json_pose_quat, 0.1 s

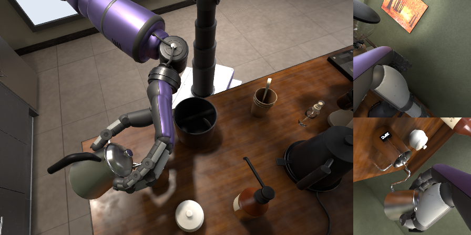R 977 83 236, 86 -51 -5, 46 80 -37, 89, tips 27 28 218, 37 144 219, 8 143 220, -22 137 213, -48 151 191. L 613 606 519, 92 -10 -37, -5 -99 13, 168, tips 26 19 216, 37 -182 218, 7 -183 219, -22 -184 213, -49 -181 180. Camera 1045 343 721, -45 -28 -85, -41 91 -8
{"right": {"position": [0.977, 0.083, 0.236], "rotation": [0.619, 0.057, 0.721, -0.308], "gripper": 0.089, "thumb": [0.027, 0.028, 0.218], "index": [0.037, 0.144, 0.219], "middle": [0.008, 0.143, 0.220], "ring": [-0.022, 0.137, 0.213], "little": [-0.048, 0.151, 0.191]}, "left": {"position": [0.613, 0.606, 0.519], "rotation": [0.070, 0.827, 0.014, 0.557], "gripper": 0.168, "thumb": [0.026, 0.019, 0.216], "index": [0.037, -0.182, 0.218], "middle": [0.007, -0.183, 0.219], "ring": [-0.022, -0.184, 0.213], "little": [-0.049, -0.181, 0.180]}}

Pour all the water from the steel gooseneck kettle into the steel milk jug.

{"right": {"position": [0.975, 0.082, 0.235], "rotation": [0.623, 0.055, 0.715, -0.312], "gripper": 0.075, "thumb": [0.026, 0.055, 0.214], "index": [0.036, 0.127, 0.218], "middle": [0.008, 0.132, 0.218]}, "left": {"position": [0.612, 0.605, 0.516], "rotation": [0.071, 0.828, 0.015, 0.556]}}
